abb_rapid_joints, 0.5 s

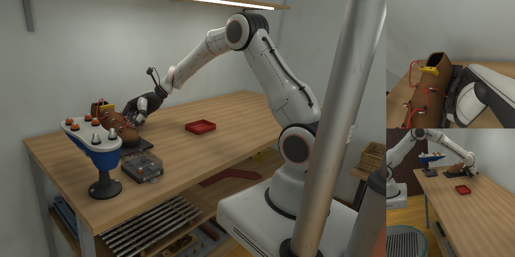R joints -1 39 85 42 57 -42, 717 226 33, -33 65 -68, 94 21 -26, 4, tips 25 49 155, 26 86 156, 9 61 103, -14 57 93, -30 56 84. Torso joints 390. Base. Camera -253 597 445, 75 -55 -37, -58 -82 4
MoveAbsJ [-1.4,38.9,85.1,42.3,57.3,-42.3], vmax, fine, tool0;
g_MoveTo 4.0;
Set_thumb [24.5,48.5,154.5];
Set_index [25.5,86.3,156.5];
Set_middle [9.0,61.4,103.3];
Set_ring [-14.1,57.0,92.7];
Set_little [-30.2,55.7,83.7];
Set_torso [389.6];
Set_base [0.0,0.0,0.0];

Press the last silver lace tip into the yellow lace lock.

MoveAbsJ [-1.7,38.9,85.6,43.0,56.7,-42.6], vmax, fine, tool0;
g_MoveTo 4.3;
Set_thumb [24.6,48.1,154.6];
Set_index [25.5,86.2,156.5];
Set_middle [8.9,61.4,105.1];
Set_ring [-14.1,57.1,94.4];
Set_little [-29.9,55.6,83.8];
Set_base [0.1,0.0,0.0];
